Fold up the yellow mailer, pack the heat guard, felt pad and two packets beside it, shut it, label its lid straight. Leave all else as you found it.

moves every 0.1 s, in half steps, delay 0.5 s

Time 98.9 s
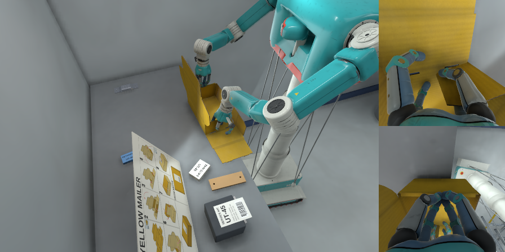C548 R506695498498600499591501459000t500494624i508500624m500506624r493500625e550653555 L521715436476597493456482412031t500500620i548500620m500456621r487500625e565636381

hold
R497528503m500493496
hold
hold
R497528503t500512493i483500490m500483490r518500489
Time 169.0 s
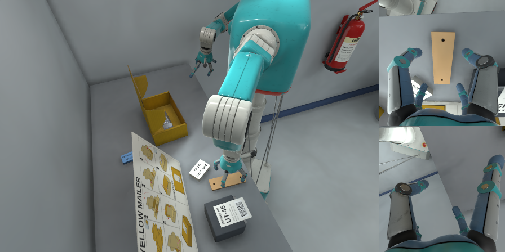C548 R507687519489599513433483572069t500458623i594500610m500541623r407500611e537649578 L527706367500600500587500450097t500555623i556500624m500445623r445500623e515589335

hold
L498510499500502500500
L497530497501504498500
L497544497501504498500
L498546499
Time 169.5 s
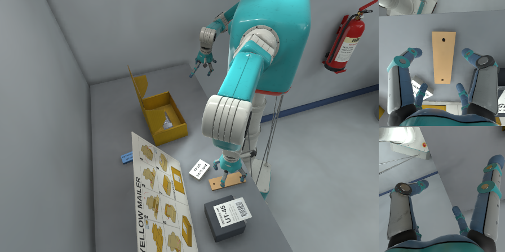C548 R507687519489599513433483572069t500458623i594500610m500541623r407500611e537649578 L526706367500600500587500450097t500555623i556500624m500445623r445500623e514589335

L500536500
L502518499
L501504498
L500500500
hold
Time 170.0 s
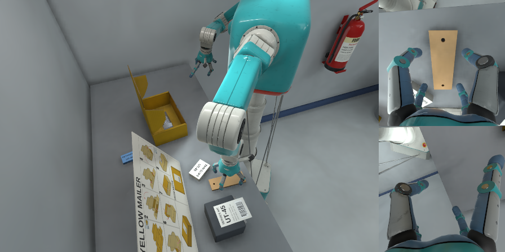C548 R507687519489599513433483572069t500458623i594500610m500541623r407500611e537649578 L526714367501600500586500448097t500555623i556500624m500445623r445500623e512595335

L502500501
hold
hold
hold
hold
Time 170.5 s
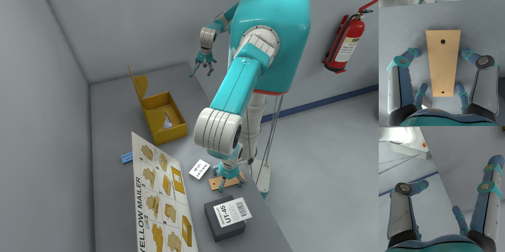C548 R507687519489599513433483572069t500458623i594500610m500541623r407500611e537649578 L526718367500600500586500448097t500555623i556500624m500445623r445500623e510600336

L500500500
hold
hold
hold
Lm500499500
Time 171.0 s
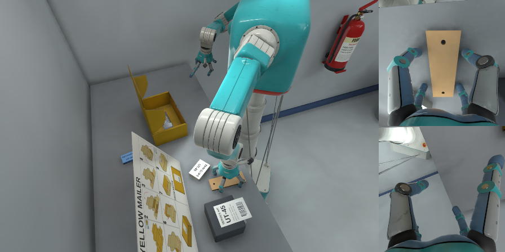C548 R507687519489599513433483572069t500458623i594500610m500541623r407500611e537649578 L526718367500600500586500448097t500555623i556500624m500445623r445500623e510601336

hold
Lr500500499
hold
L501500498
Lt500496500i497500499m500503499r505500500
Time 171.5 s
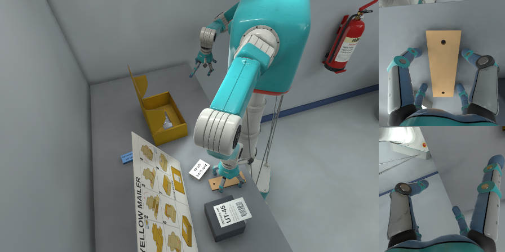C548 R507687519489599513433483572069t500458623i594500610m500541623r407500611e537649578 L526718367500600500586500448097t500555623i556500624m500445623r445500623e510601336

Lt500488500i489500500m500511500r513500501
L500500500i489500500m500512500r514500501
Lt500492500i488500500m500513500r513500500
Lt500496500i488500500m500512500r512500500
Lt500497500i488500500m500512500r512500500
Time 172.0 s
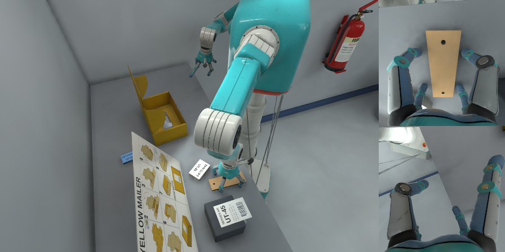C548 R507687519489599513433483572069t500458623i594500610m500541623r407500611e537649578 L526718367500600500586500448097t500555623i555500624m500445623r445500622e510601336

Lt500505500i497500500m500503500r503500500
Lt500501500i494500499m500507499r509500499
Lt500495499i489500497m500512497r515500497
Lt500493499i486500497m500515497r516500497
Li489500497
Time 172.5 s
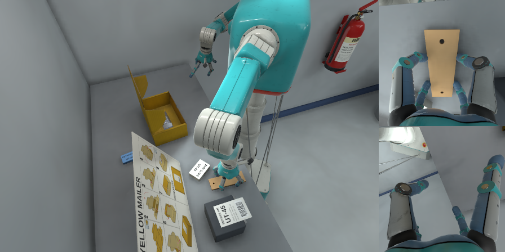C548 R507687519489599513433483572069t500458623i594500610m500541623r407500611e537649578 L525718367500600500586500448072t500544623i542500623m500458623r457500623e510601336

Li491500498m500512498
hold
hold
L501472502500502500500i494500499
L495448509500504500500
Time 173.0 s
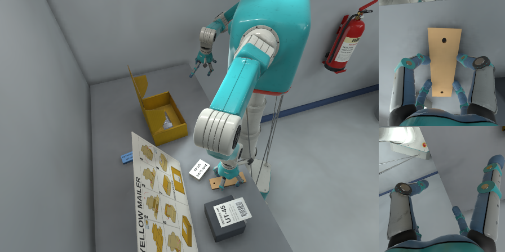C548 R507687519489599513433483572069t500458623i594500610m500541623r407500611e537649578 L525718367500600500586500448068t500544623i536500622m500463622r459500623e510601336

L481448532500514500500
L466462555498524501500m499509498
L454472574498532501500m499509498
L445476584498538501500m499509498
L439476584497544503500m499509498
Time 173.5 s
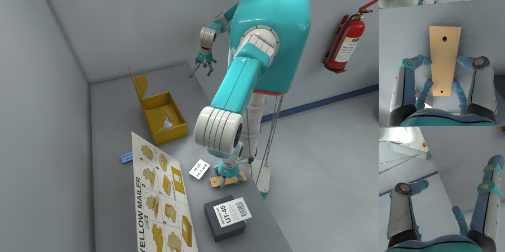C548 R507687519489599513433483572069t500458623i594500610m500541623r407500611e537649578 L525714367500600500585500448064t500542623i534500622m500465622r462500622e511599336

L434474577495548503500m499509498e430514542
L428472554495554503500m499509498r511501498e438494543
L420468531495560505500m499509498r511501498
L419468514495562505500i495501499m499509498r511501498
L426468506495562505500i495501499m499509498r511501498
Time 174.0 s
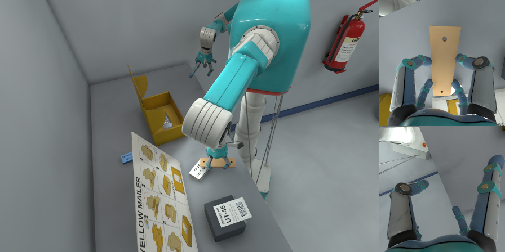C548 R507687519489598513433483572069t500458623i594500610m500541623r407500611e537649578 L514706385499600498568499427064t500542623i533500622m500465622r462500622e504597339

L439466501495564505500i495501499m499509498r511501498
L458466501493562502500i495501499m499509498r511501498
L482466505493560504500i495501499m499509498r511501498e507482496
L501468517495556505500i495501499m499509498r511501498
L504476551497538503500i495501499m498509498r511501498
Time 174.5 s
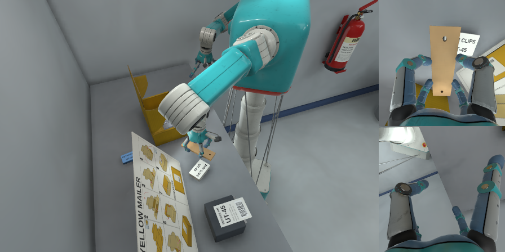C548 R507687519489599513433483572069t500458623i594500610m500541623r407500611e537649578 L493698395493600495521496402064t500542623i533500622m500465622r462500622e491594348

L496484588497520503500i495501499m498509498r511501498
L488490607497506503500i495501499m498509498r511501498
L483492610497502503500i495501499m498509498r511501498
L477494604i495501499m498509498r511501498e431520603
L468494597499500502500i495501499m498509498r511501498
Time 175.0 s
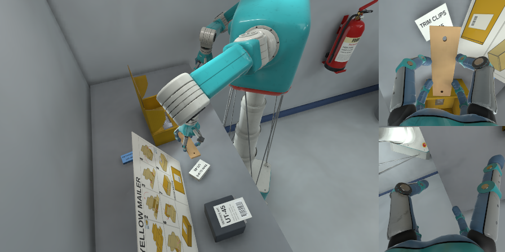C548 R507687519489598513433483572069t500458623i594500610m500541623r407500611e537649578 L486690398487599494468490406064t500542623i533500622m500465622r462500622e491587349

L457496594i495501500m498509498r511501498
L449500592i495501500m498509498r511501498
L443500592502500501500i495502499m498509498r511502498
L440502585i494502499m498509498r511502498
L428512563504500495500i495502499m498509498r511502498
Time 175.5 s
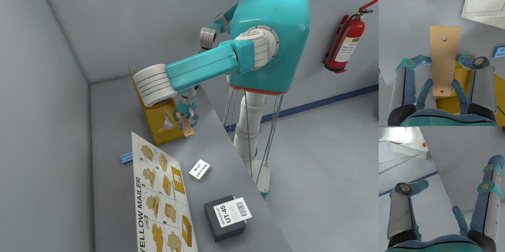C548 R507687519489598513433483572069t500458623i594500610m500541623r407500611e537649578 L481688426484599493463488408064t500542623i533500622m500465622r462500622e472594371

L421528538507500490500i495502499m498509498r511502498
L440552512508500488500i495502499m498509498r512502498
L468570501506500487500i495502499m498509498r512502498e502544509
L491576495505500489500i495502499m498509498r512502498
L499570496505500491500i495502499m498509498r511502498
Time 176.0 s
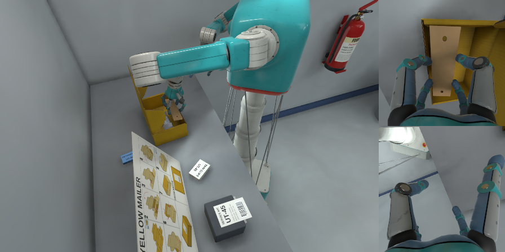C548 R507687519489599513433483572069t500458623i594500610m500541623r407500611e537649578 L466689450485599493463488408064t500542623i533500622m500465622r462500622e463596393

L502556494504500493500i495502499m498509498r511502498
L501540496i495502499m498509498r511502498
L501520498502500499500i495502499m498509498r512502498
Li495502499m498509498r512502498
L502498499500500500500i495502499m498508498r512502498
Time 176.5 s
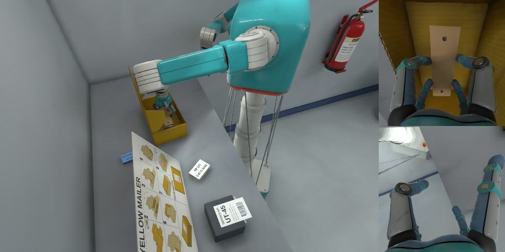C548 R507687519489599513433483572069t500458623i594500610m500541623r407500611e537650578 L455706453497600498463497407064t500542623i533500622m500465622r462500623e463605397

L502498499i495502499m498508498r512502497
Li496501499m498506498r509501498
Lt500499500i499501500m499502500r503501500
L502498501t500501500i501500500m500499500r499500500
L502496501t500503500i502500500m500498500r498500500
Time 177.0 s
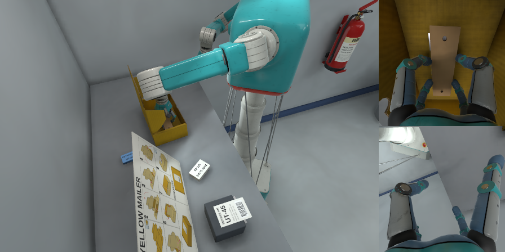C548 R507687519489599513433483572069t500458623i594500610m500541623r407500611e537650578 L455713453500600500463500407064t500542623i533500622m500465622r462500623e465613398

Lt500504500i503500500m500497500r497500500
L502494501t500504500i504500500m500496500r497500500
Lt500512500i519500500m500484500r487500500
Lt500513500i519500500m500479499r482500499
L501498498t500507500m500486500r488500500
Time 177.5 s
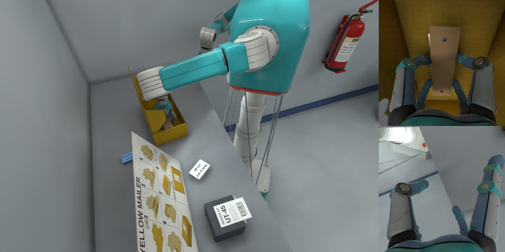C548 R507687519489599513433483572069t500458623i594500610m500541623r407500611e537650578 L455713453500600500462500407066t500543623i535500623m500463623r461500623e465613398

Lt500501500i506500500m500495500r495500500
hold
L502494499t500501500i503500500m500499500r499500500
L502476501t500502500i503500500m500498500r498500500
L502456501499500502500
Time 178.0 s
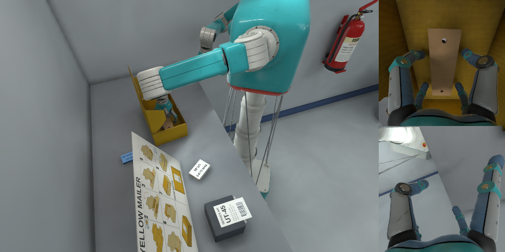C548 R507687519489599513433483572069t500458623i594500610m500541623r407500611e537650578 L455713453500600500462500407097t500556623i552500623m500446623r446500623e465613398

L502446501496500505500r499500500
L503442503496500507500e494456500
L507430504495500511500
L520420504494500515500
L552432498494500515500
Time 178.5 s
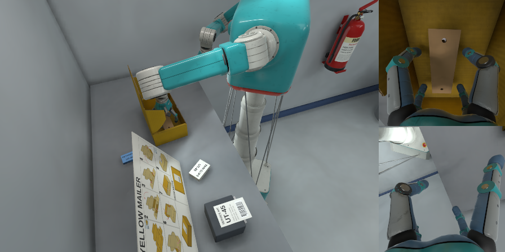C548 R507687519489599513433483572069t500458623i594500610m500541623r407500611e537650578 L455710453500600500463500407101t500557623i557500623m500443623r442500623e464611397

L580452488494500513500
L581474457496500507500
L568488428
L560496413e517490434
L557498408
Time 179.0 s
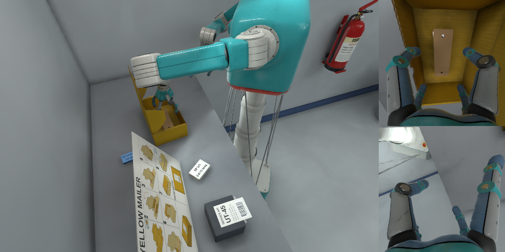C548 R507687519489599513433483572069t500458623i594500610m500541623r407500611e537649578 L458692453489599496463492407102t500558623i558500623m500442623r442500623e463599396

L552496411
L547498407499500498500
L532500401
L519502397501500498500
L511502397502500499500
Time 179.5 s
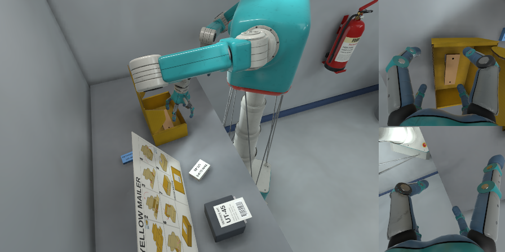C548 R507687519489599513433483572069t500458623i594500610m500541623r407500611e537649578 L477688438485599494463488408102t500558623i558500623m500442623r442500623e465594386

L511506397501498496500
L515514402501488496500
L521526410504476495500
L530542425507460491500
L538556440509448490500
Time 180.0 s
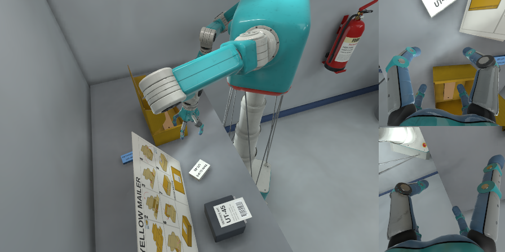C548 R507687519489599513433483572069t500458623i594500610m500541623r407500611e537649578 L486688411486599494463489408102t500558623i558500623m500442623r442500623e477591362

L540558449509444490500
L536550454507448490500
L523532469504466493500
L511514484503484497500
L503504497
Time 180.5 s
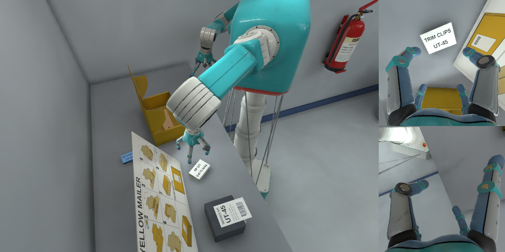C548 R507687519489599513433483572069t500458623i594500610m500541623r407500611e537649578 L492696388493600496485495401102t500558623i558500623m500442623r442500623e497586344

hold
hold
hold
hold
hold
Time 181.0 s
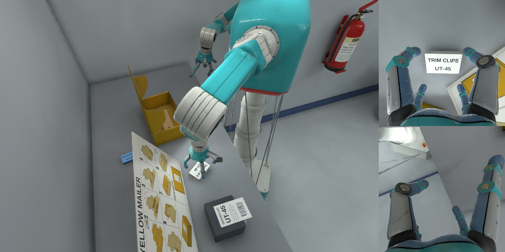C548 R507687519489599513433483572069t500458623i594500610m500541623r407500611e537649578 L498706379500600500517500401102t500558623i558500623m500442623r442500623e500591342

L502496499
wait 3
L501504498
L501514496500504500500
L499532496500506500500
L499554498
